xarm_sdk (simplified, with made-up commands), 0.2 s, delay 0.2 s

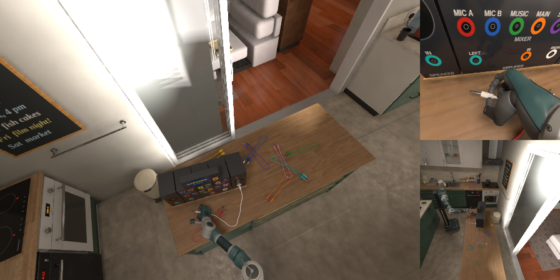R 611 -446 860, 44 34 -83, 62 -79 0, 2, tips 17 34 106, 20 57 108, 7 45 63, -10 43 56, -22 42 51. Base. Camera 232 -494 2213, 49 -23 -84, -61 -78 -14
arm.set_servo_cartesian([611.1, -445.7, 859.8, -180.0, -33.6, 38.0])
arm.set_gripper_position(17)
arm.move_thumb(16.9, 34.1, 106.2)
arm.move_index(20.4, 56.9, 108.1)
arm.move_middle(6.7, 45.1, 63.1)
arm.move_ring(-10.3, 42.5, 56.1)
arm.move_little(-21.8, 41.9, 51.2)
base.move(0.0, 0.0, 0.0)

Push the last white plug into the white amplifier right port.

arm.set_servo_cartesian([590.9, -475.6, 894.5, -176.7, -34.7, 23.0])
arm.set_gripper_position(2)
arm.move_thumb(18.1, 41.1, 103.1)
arm.move_index(20.2, 48.9, 104.0)
arm.move_middle(6.7, 44.4, 62.7)
arm.move_ring(-10.6, 42.6, 56.0)
arm.move_little(-21.7, 41.8, 50.4)
base.move(-0.1, 0.0, 0.0)
